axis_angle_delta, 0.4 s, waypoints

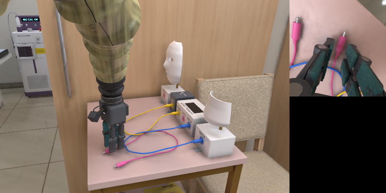R 631 -24 831, -1 -1 -100, -25 97 0, 24. Base. Camera 526 -626 1253, 30 87 -39, 94 -33 1

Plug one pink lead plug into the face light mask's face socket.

position: 0.0 0.0 -1.4; rotation: -0.07 0.01 -1.00 0.8
base: 0.0 0.0 0.0
